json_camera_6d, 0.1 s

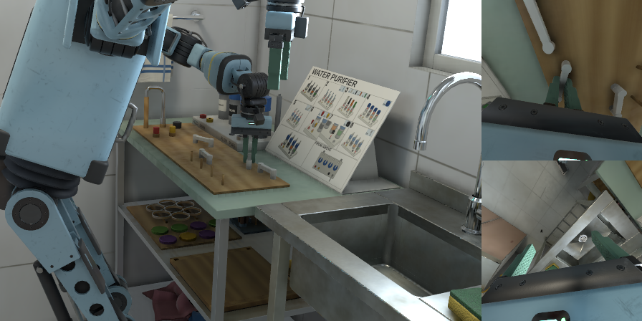R 69 -153 1199, -7 96 28, 19 -27 95, 110. L 24 -7 1834, -6 96 28, -100 -6 1, 11. Base. Camera 543, 6 -96 -28
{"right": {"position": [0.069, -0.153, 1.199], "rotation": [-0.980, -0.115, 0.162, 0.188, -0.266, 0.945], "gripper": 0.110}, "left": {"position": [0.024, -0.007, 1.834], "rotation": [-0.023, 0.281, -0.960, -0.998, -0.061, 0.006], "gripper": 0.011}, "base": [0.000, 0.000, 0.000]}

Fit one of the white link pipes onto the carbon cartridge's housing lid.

{"right": {"position": [0.069, -0.153, 1.199], "rotation": [-0.980, -0.115, 0.162, 0.188, -0.266, 0.946], "gripper": 0.110}, "left": {"position": [0.024, -0.007, 1.834], "rotation": [-0.022, 0.281, -0.960, -0.998, -0.061, 0.005], "gripper": 0.000}, "base": [0.000, 0.000, 0.000]}
